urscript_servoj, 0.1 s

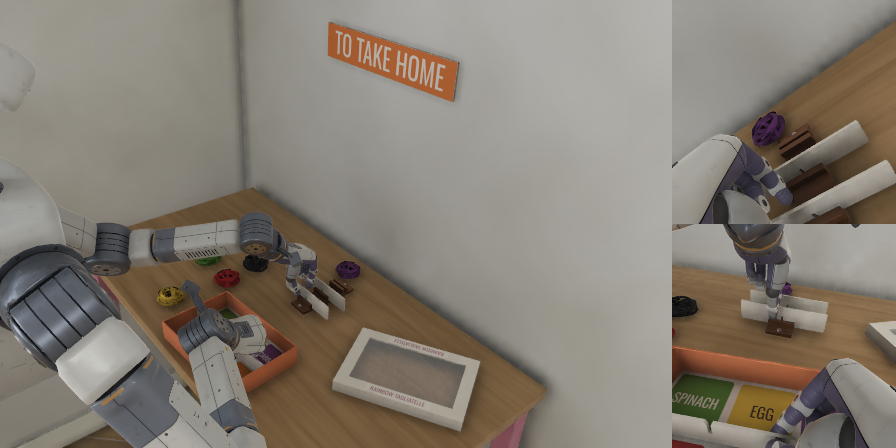R joints 22 37 -62 124 2 -64 93, 434 -29 37, 10 51 -85, 99 -15 3, 0, tips 15 38 124, 17 52 125, 6 45 65, -10 43 57, -22 41 52. L joints 43 7 -49 77 6 -74 49, 658 20 45, 7 -1 -100, -100 -3 -7, 9, tips 15 -29 125, 15 -64 125, 6 -43 75, -10 -41 66, -22 -39 59. Torso joints 679. Base. Camera -101 -854 905, 60 61 -51, 73 -69 3
servoj([0.3759, 0.6518, -1.0787, 2.1684, 0.0337, -1.1192, 1.6271]) # right
rq_move(255) # right
set_thumb([0.015, 0.038, 0.124]) # right
set_index([0.017, 0.052, 0.125]) # right
set_middle([0.006, 0.045, 0.065]) # right
set_ring([-0.010, 0.043, 0.057]) # right
set_little([-0.022, 0.041, 0.052]) # right
servoj([0.7511, 0.1248, -0.8527, 1.3480, 0.1058, -1.2854, 0.8519]) # left
rq_move(231) # left
set_thumb([0.015, -0.029, 0.125]) # left
set_index([0.015, -0.064, 0.125]) # left
set_middle([0.006, -0.043, 0.075]) # left
set_ring([-0.010, -0.041, 0.066]) # left
set_little([-0.022, -0.039, 0.059]) # left
set_torso([0.679])
set_base([0.000, 0.000, 0.0000])

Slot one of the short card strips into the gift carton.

set_thumb([0.015, 0.044, 0.122]) # right
set_index([0.017, 0.046, 0.123]) # right
set_little([-0.021, 0.040, 0.053]) # right
servoj([0.7498, 0.1254, -0.8531, 1.3504, 0.1045, -1.2852, 0.8527]) # left
rq_move(235) # left
set_thumb([0.015, -0.032, 0.125]) # left
set_index([0.015, -0.062, 0.125]) # left
set_middle([0.006, -0.043, 0.074]) # left
set_little([-0.021, -0.039, 0.059]) # left
set_base([0.000, 0.000, 0.0001])
